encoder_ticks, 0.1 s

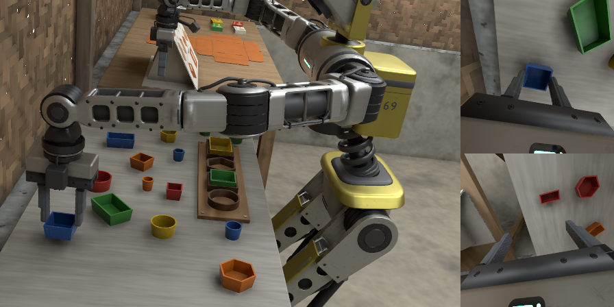R joints 110 64 -106 90 -82 91 -155, 461 -378 132, 0 0 -100, 0 100 0, 110. L joints 91 38 -101 43 -82 84 -89, 585 385 50, 0 0 -100, -100 7 0, 49. Torso joints 334. Base. Camera 399 1233 581, -10 -91 -40, -99 5 14
3294,2776,838,3074,1118,3087,287,110,3085,2478,898,2538,1119,2998,1032,49,334,0,0,2048

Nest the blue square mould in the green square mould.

3294,2776,838,3074,1118,3087,287,110,3130,2543,897,2700,1108,3022,1127,45,334,0,0,2048
